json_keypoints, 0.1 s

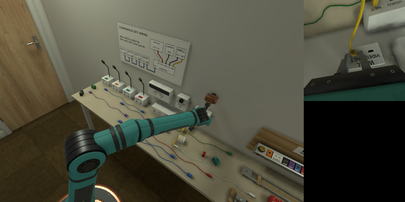R 893 -134 178, 71 13 -69, -18 98 -1, 30. Base. Camera 179 -367 880, 53 54 -65, 74 -67 5
{"arm": {"points": [807.4, -149.4, 260.7, 897.4, -158.7, 178.1, 888.4, -109.7, 177.8]}, "base": [0.0, 0.0, 0.000]}

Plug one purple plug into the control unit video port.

{"arm": {"points": [804.8, -149.8, 262.6, 894.9, -159.1, 180.0, 885.9, -110.1, 179.7]}, "base": [-0.2, -0.1, 0.000]}
